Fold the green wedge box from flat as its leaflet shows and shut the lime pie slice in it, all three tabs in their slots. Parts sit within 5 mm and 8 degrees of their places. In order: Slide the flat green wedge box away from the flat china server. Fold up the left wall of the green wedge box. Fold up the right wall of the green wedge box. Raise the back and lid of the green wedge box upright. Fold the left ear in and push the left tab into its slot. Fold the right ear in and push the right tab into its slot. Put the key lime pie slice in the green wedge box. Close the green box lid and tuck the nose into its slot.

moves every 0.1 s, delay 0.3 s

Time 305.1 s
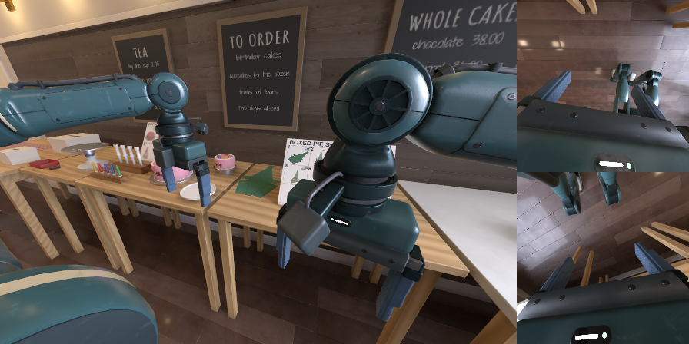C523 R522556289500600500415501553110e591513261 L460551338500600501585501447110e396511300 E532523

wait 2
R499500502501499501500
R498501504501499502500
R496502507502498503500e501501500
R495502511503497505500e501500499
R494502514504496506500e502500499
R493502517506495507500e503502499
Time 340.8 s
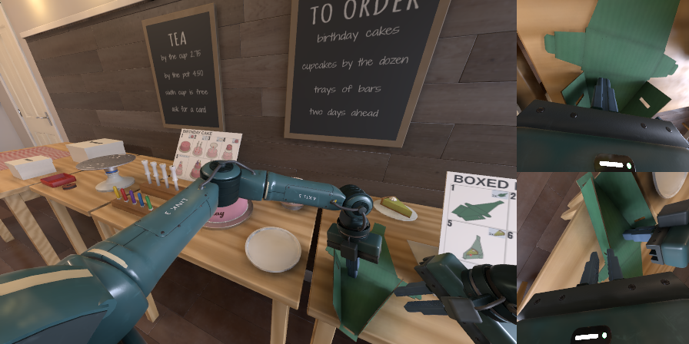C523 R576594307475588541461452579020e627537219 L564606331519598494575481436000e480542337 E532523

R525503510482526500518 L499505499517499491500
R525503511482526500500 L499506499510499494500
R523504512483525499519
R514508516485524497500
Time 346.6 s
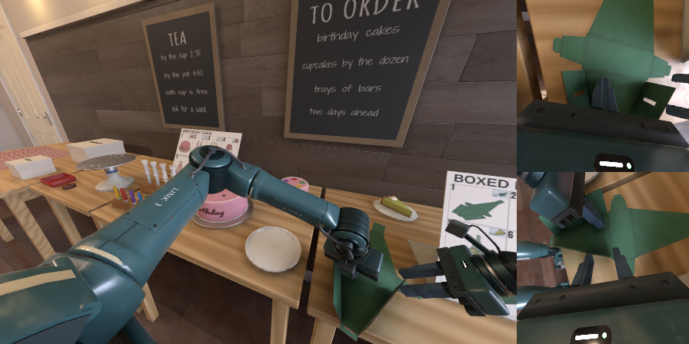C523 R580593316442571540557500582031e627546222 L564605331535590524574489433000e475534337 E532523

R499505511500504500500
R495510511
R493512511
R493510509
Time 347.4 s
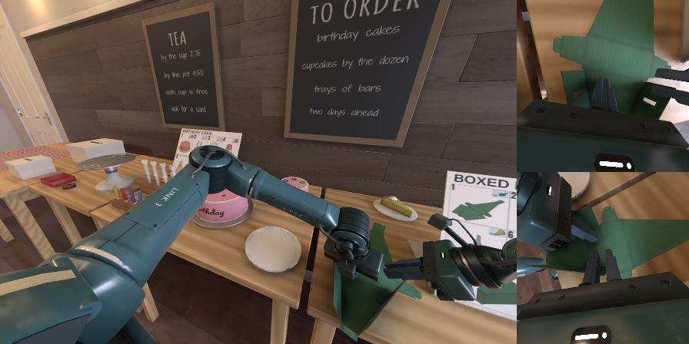C523 R576595324446570546565500576011e626546226 L564605331535590524574489433000e475534337 E532523

hold
hold
hold
R501501501
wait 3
R508494495495500495508
R516488490491499490518 L500508499
R520488489490496485500e496472505
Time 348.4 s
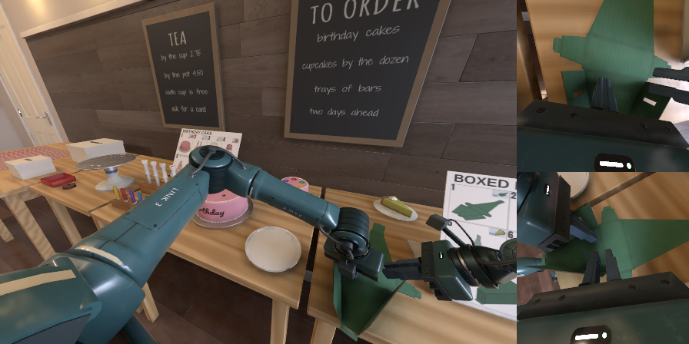C523 R577595324446570546565500576011e626546227 L564605331535590524574489433000e475534337 E532523

R520496491489491482523
R519502494487487480500
R519507495487485478519
R519509496487484478500
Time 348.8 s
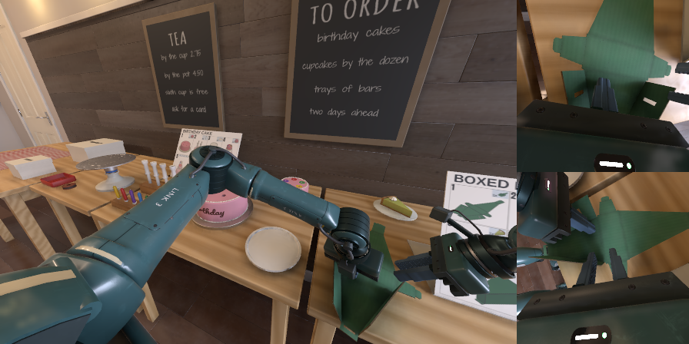C523 R582591321455581538563499578029e625539227 L564605331535590524574489433000e476534337 E532523

R519509498487484478519
R514511505488490482500
R508515511490497486511
R502521512493502491500
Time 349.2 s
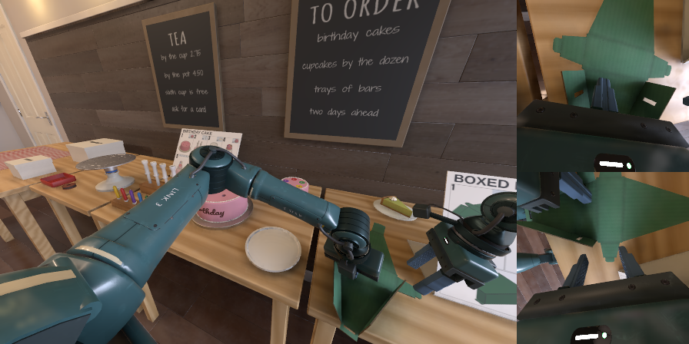C523 R590593318477596515545497589057e620532237 L564605331535590524574489433000e476534337 E532523

R499525510496503495500
R499523506
R500517502500501499500
R501512500
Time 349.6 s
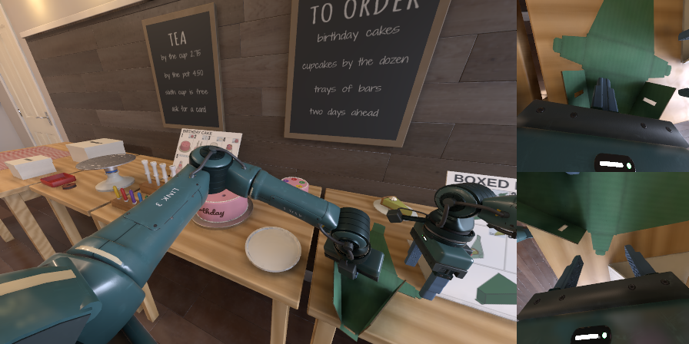C523 R594599321497600499538502593076e612531250 L564605331535590524574489433000e476534337 E532523

R500509501
hold
R500504501
hold
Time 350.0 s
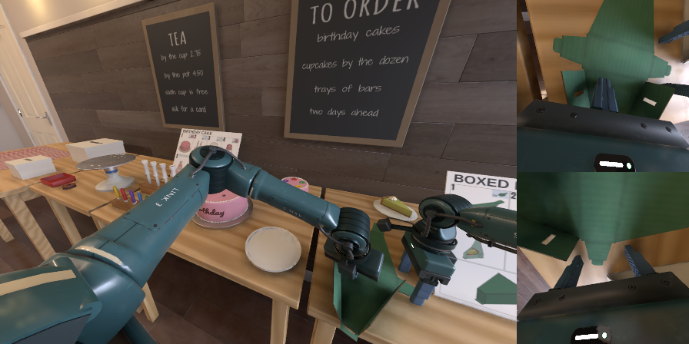C523 R593606322499600497540503592076e610534252 L564605331535590524574489433000e476534337 E532523

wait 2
R498503502
R496502503
R494502504e496499504
R494502503e496498504
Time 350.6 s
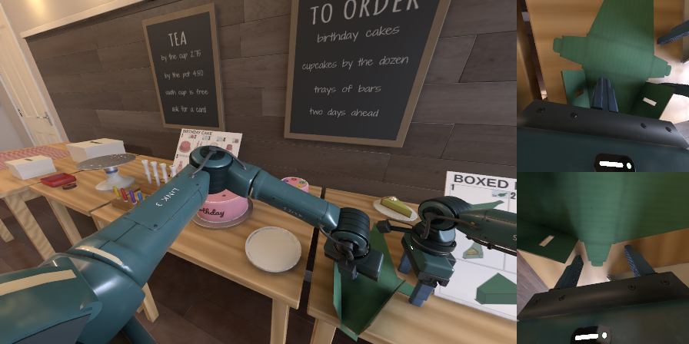C523 R594607323500600498540502592076e611535253 L564605331535590525574489433000e476534337 E532523

R495502502
hold
R497501501
hold
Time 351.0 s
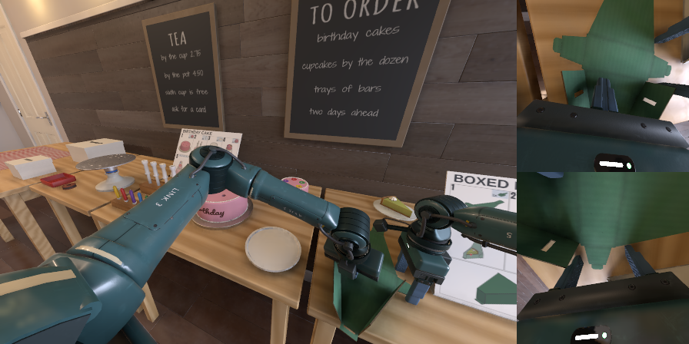C523 R592607324500600498540502591076e609534254 L564605331535590524574489433000e476534337 E532523

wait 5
R498500502500498501500
R498498502500498502500
R498496502502498505500
R498494501503497509500
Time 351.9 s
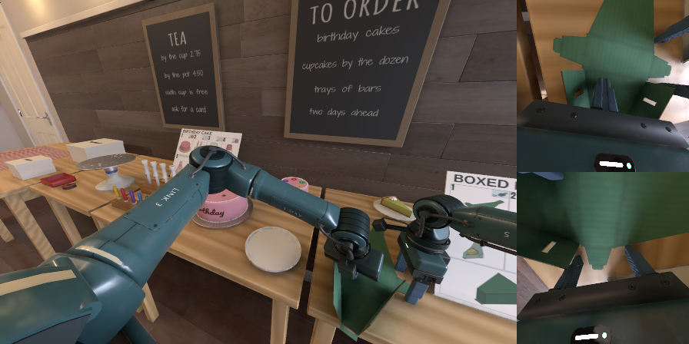C523 R592607324500600498541502591076e609534254 L564605331535590524574489433000e476534337 E532523

R498490500504496512500
R498487499505495512500
R498485497503494507500
R498484495500494501500
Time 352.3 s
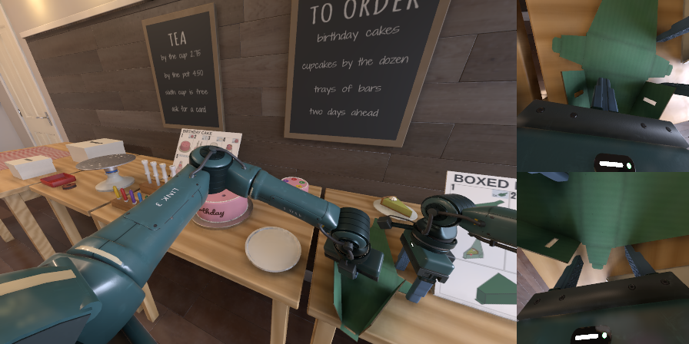C523 R592605324492600500538503592076e611534252 L564605331535590524574489433000e475534337 E532523

R496483494499493497500
R496484492498493494500
R497486491498491492500
R497489492498490492500
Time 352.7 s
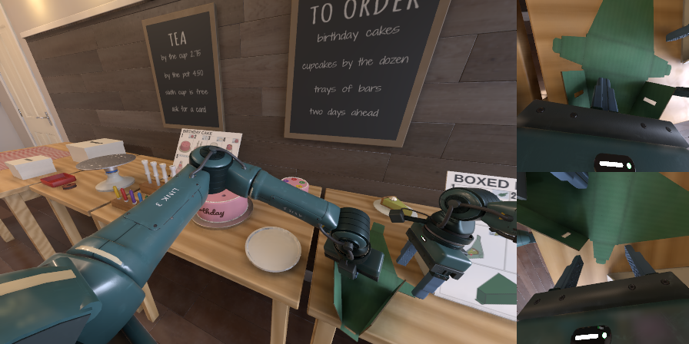C523 R591598322485599502530502595076e614534248 L564605331535590524574489433000e476534337 E532523

R498494495498493495500
R500498499499498498500
hold
hold
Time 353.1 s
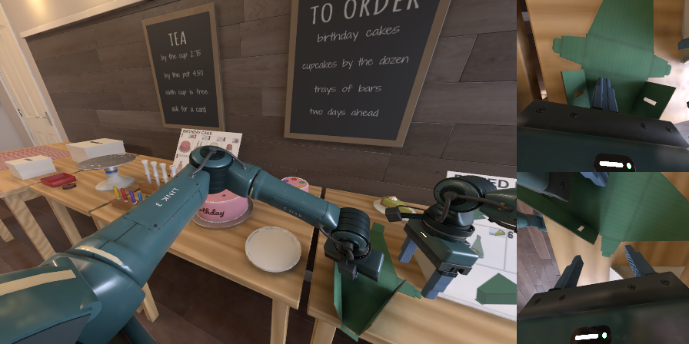C523 R589593318495600499518502598076e613529248 L564605331535590524574489433000e476534337 E532523

hold
R506511507500508499500 L499509499
R511522512499516498500
R511530512499516498500
R508529509499512498500
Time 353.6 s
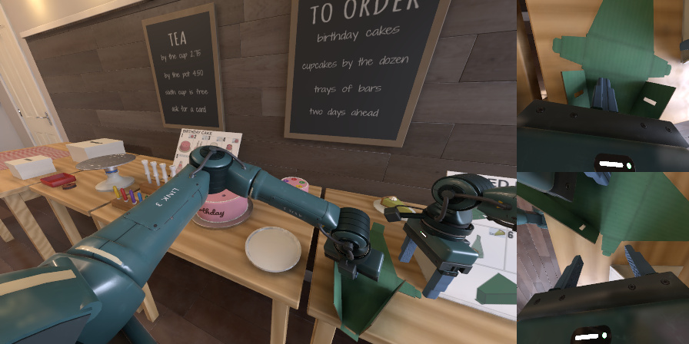C523 R589592318496600498518502598076e612528248 L564605331535590524574489433000e476534337 E532523

R505522505
R501515502
R500509501501500500500e499500502
R499506501
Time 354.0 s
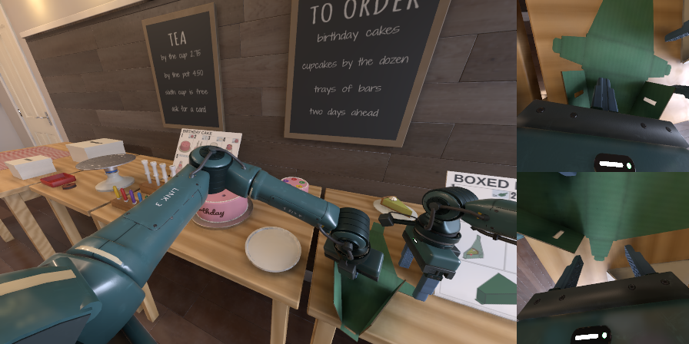C523 R593603323499600497537503593076e610533252 L564605331536590524574489433000e475534337 E532523

R497503502
R495502502
R494502502
R495502502
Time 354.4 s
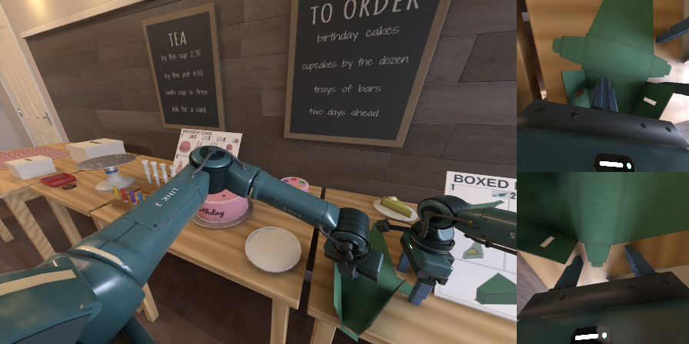C523 R593607323499600498539502592076e610534253 L564605331536590524574489433000e475534337 E532523

R497501502
hold
R498499502
R498498502
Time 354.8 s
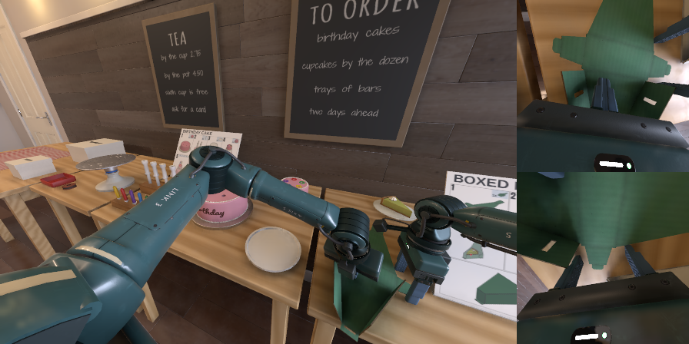C523 R592607324500600498539502592076e609534254 L564605331536590524574489433000e475534337 E532523

R498496502
R498495502500498501500
R498494502500497501500
R498493501
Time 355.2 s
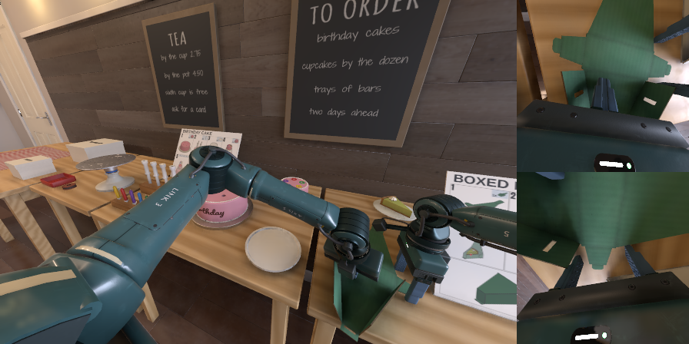C523 R592607324500600498539502592076e609534254 L564605331536590524574489433000e475534337 E532523

hold
hold
R498499502
hold
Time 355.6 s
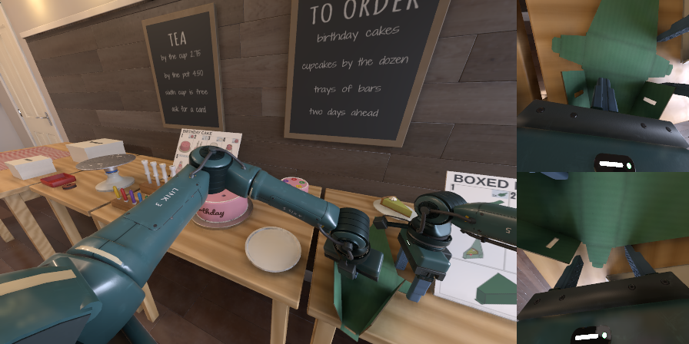C523 R592604324499600497538503593076e609533254 L564605331536590524574489433000e475534337 E532523

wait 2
R498498501501497500500
R498495500501495500500
R497491499500495501500
R496488498500495501500
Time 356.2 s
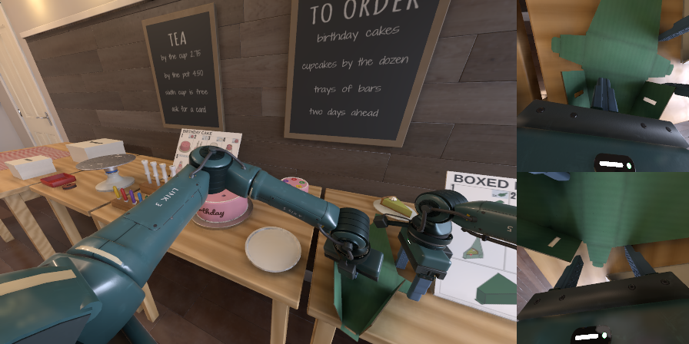C523 R592604324499600497538503593076e609533254 L564605331536590524574489433000e475534337 E532523

R495486497500494501500
R494485496500494501500
R493486495500493501500
R492487494500492501500
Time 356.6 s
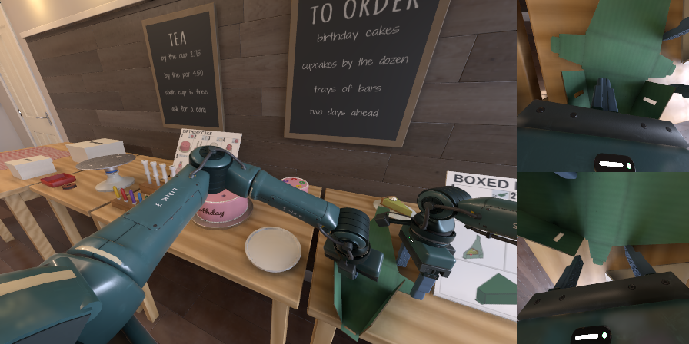C523 R592601323500600498533502594077e609531253 L564605331536590524574489433000e475534337 E532523

R492488493500490501500
R493490493500489502500
R494495496500492502500
hold
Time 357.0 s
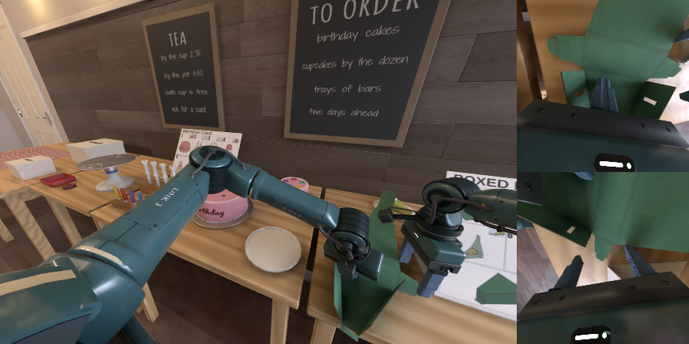C523 R591595321501600498525502597076e610528251 L564605331535590525574489433000e475534337 E532523

hold
R496498499500493501500 L500508499
R496497497500490501500
R502499497500498501500
